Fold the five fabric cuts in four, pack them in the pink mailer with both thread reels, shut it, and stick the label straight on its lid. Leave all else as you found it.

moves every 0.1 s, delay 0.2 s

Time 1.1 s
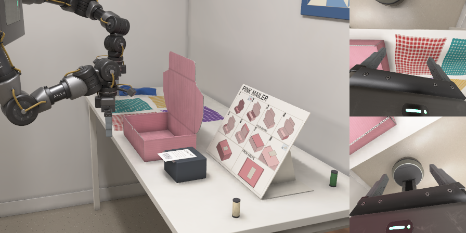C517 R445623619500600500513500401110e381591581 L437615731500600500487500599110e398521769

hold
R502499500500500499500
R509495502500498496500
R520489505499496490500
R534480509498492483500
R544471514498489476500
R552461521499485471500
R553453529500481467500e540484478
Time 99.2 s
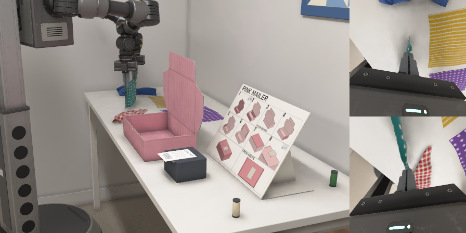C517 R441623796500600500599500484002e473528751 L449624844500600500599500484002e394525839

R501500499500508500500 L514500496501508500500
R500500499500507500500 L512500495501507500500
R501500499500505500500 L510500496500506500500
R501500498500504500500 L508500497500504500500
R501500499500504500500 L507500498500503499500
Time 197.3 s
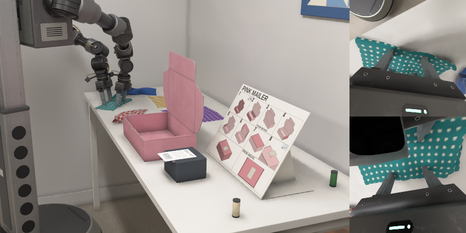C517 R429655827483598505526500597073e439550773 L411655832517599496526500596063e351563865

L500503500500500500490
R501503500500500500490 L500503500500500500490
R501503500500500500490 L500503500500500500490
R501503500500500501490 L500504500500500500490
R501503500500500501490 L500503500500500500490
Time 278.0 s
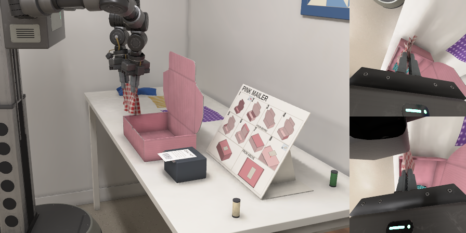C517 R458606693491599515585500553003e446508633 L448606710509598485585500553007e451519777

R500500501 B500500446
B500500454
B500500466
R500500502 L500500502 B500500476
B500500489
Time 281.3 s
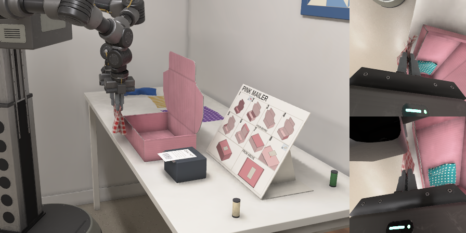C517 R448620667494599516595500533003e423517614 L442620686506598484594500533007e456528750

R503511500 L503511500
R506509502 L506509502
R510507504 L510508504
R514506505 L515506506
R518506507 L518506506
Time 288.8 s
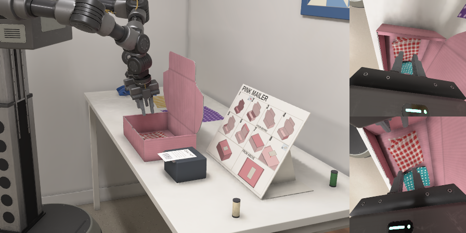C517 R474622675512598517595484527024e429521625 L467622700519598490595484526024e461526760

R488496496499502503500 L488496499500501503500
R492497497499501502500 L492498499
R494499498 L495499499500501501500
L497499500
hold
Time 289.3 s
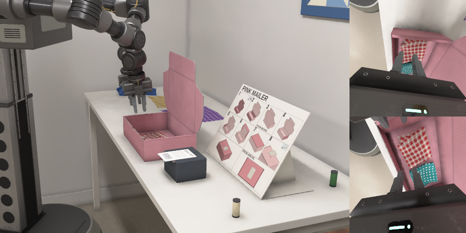C517 R468620673507599515596489524024e428519623 L461620699514599490596489525024e461525760

hold
hold
R498499502500501501520 L500500502501501501540
R496499504500502501500 L499500505501504501540
R492500508500504501500e502499503 L498500511501508501540
R488500511500506501500e502499503 L498500517500511501540e506496517
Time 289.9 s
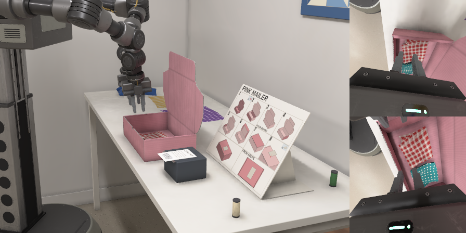C517 R467620673507599514597490523027e428519623 L460620700512599490597490522027e461525761

R484500515500508502500 L497500522501514501540e507493521
R481499517500510502500 L496499525501517502540e507492523
R479501518500511502500 L495501527501519503540e507494525
R480500518500511502500 L496500528501519503500
R480500518500510503500 L496500528502519502500
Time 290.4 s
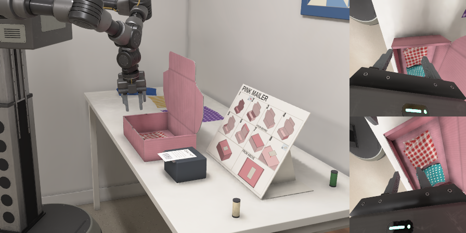C517 R460620679506599513599492510044e429520625 L459620710508599489600492500092e464522771

R480500519500510503500 L496499528502519502500
R479500519500510503500 L496500528501519502500
R479500519500511502500 L495500527501519502500
R480499518500511502500 L496500527501519502500
R480500518500510502500 L496500527502518502500
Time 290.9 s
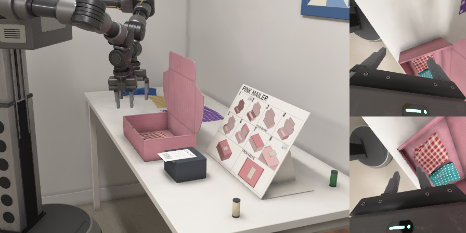C517 R450620689504599513600497492044e431523629 L457620724501599490594496467110e467520783

R482500516500509503500 L497500525502516502500
R485500513500508502500 L497500520501514502500
R490500509500505501500 L498500514501510502500
R493500505500503501500 L498500509501506501500
Re501497503
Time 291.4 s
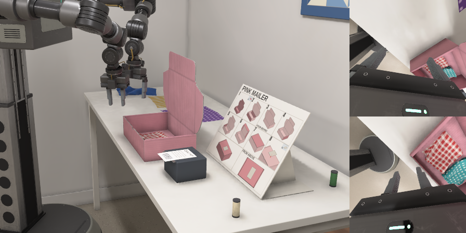C517 R441620697503599512597500476044e432525634 L455620736495600493581500441110e467518792

R499500501
R500500500
hold
hold
B500500502
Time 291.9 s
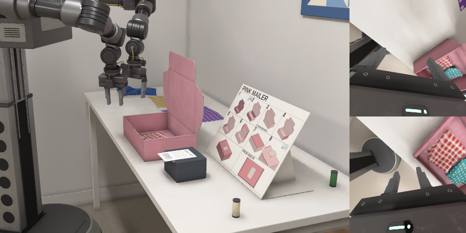C517 R440620697503599512597500474044e433525635 L455620737494600494579501439110e467518792

B500500511
B500500523
L500500502 B500500536
R500500503 B500500546
L500500503 B500500556
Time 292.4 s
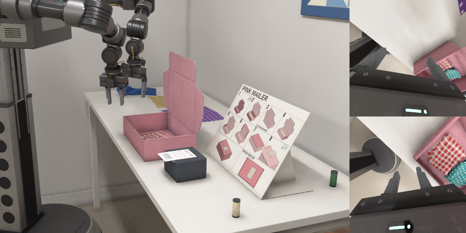C517 R442620703502599512598500480044e439525640 L455620744495600494583501444110e463518800

R500499502 B500500564
B500500571
B500500573
B500500578
L499500501 B500500577
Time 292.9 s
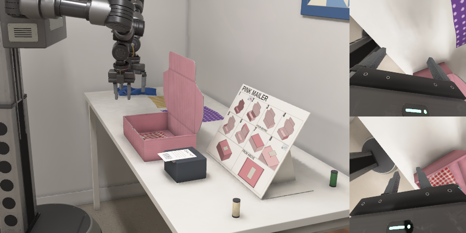C517 R446620726499599512600501502044e458525667 L450620768496600492593501463110e443518828

B500500576
B500500572
B500500567
B500500559
R500500499 B500500549
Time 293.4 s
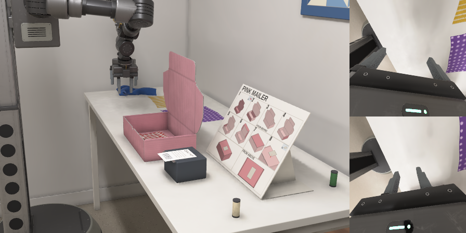C517 R443620759496599511595501532044e472525702 L434620800499600492600501493110e413518853

L501500498 B500500540
B500500528
B500500516
R501500498 L501499498
hold
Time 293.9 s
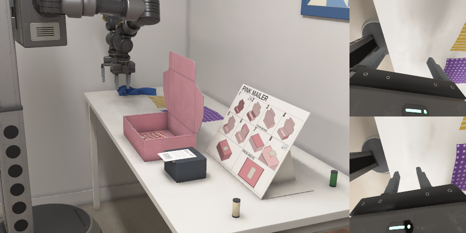C517 R439620772494599510590500544044e475525720 L424620811500600491600500506110e397518861

hold
hold
hold
L501500502500501500500
L502500503501502499500
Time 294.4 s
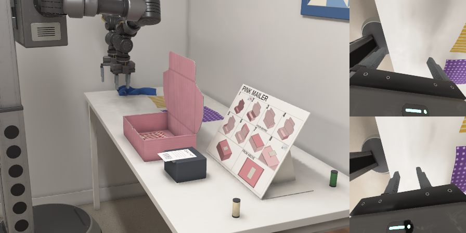C517 R439620772494599511589500545044e475525720 L424620811500600492600501507110e397518861

L505501505501505499500
L508502507502507498500
L511502511502509497500
L514503514503512497500
L517505517504515497500
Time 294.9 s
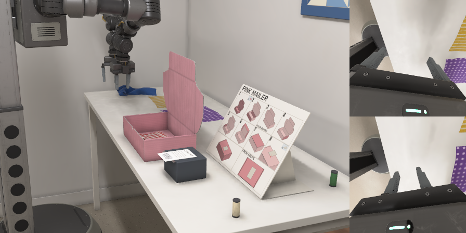C517 R439620772494599511590500545044e475525720 L427621814502600494600498497110e397517860

L520506518504517496500
L521507518504517495500
L522507518505517495500
L522508517505518496500
L523509516505518496500e503510496
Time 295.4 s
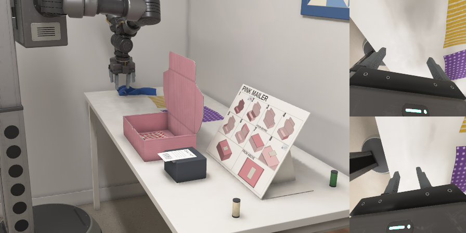C517 R439620772494599511590500545044e475525720 L437624823507600499595493469110e398517859

L523510516505518496500e502512497
L523511516505518496500e501513497
L524510515506518496500e501512496
L523511514506518496500e502512495
L524512512506518496500e505513492
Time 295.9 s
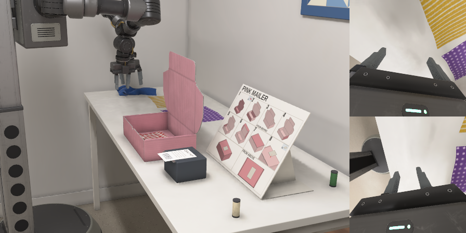C517 R439620772494599511590500545044e475524720 L448628830513599504582491443110e400523857

L525512512505518497500e504515492
L525514511505518497500
L525515512506518497500e504517489
L525517510506518496500e504519488
L525517510506517496500e504522487
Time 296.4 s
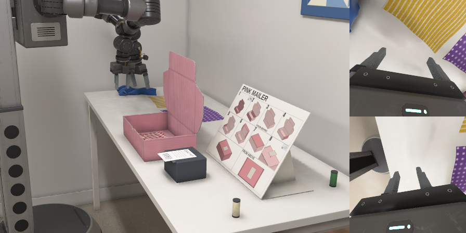C517 R439620772494599511590500545044e475525720 L460635836520598507559494420110e402530852

L523516508505516497500e502520487
L519514507505514498500e504518486
L516512505504511498500e504513486
L513509504503508498500e503512489
L509506502502506499500e500510492
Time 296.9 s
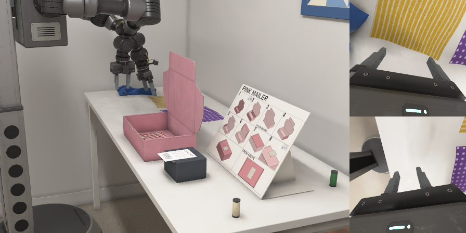C517 R439620772494599511590500545044e475525720 L471643841527596510535500406110e404539845

L505504502e498508496
L502502501501502499500
hold
hold
hold
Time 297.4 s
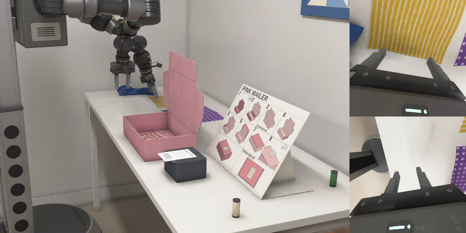C517 R439620772494599511590500545044e475525720 L474646842529595510527502404110e404543843

L505507502500499500500
L510516504
L513522504
L513519504500500500500
L508511502
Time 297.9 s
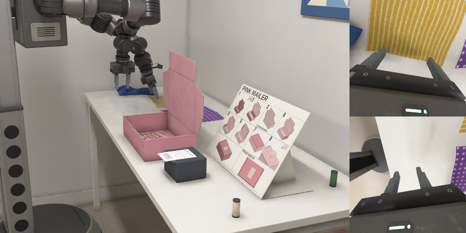C517 R439620772494599511590500545044e475525720 L477649843529595510528502404110e406549835

hold
hold
L500500500
hold
hold
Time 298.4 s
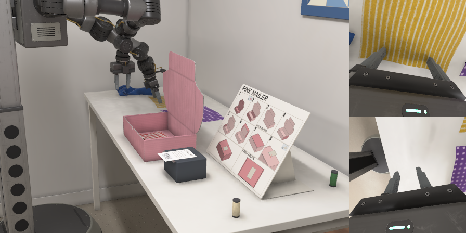C517 R439620772494599511590500545044e475525720 L479653844529595510528501404110e407554827

L500500499
L500501499
hold
L500502500
L500502501
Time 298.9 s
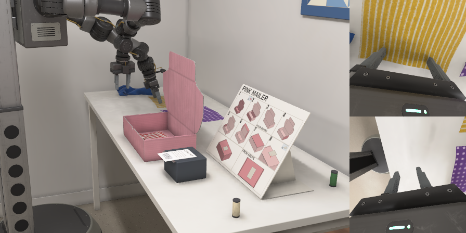C517 R439620772494599511590500545044e475525720 L480654843529595510528501404110e407554826

hold
L499501500
hold
hold
hold
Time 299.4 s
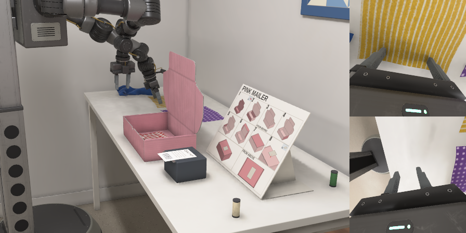C517 R439620772494599511590500545044e475525720 L480654844529595510528501404110e407555825

L499501500
L498502500
L496502499
L493501498
L490501497
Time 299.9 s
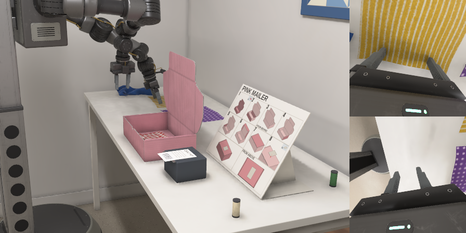C517 R439620772494599511590500545044e475525720 L479654843530595510528501404110e407555827

L487501496
L484501494
L481501492
L479501492
L477502491
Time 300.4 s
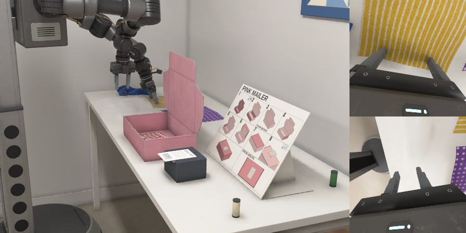C517 R439620772494599511590500545044e475525720 L472654840530595510528501404110e403550839

L476502490
L475502490
L474501490
L473502490
L474502490
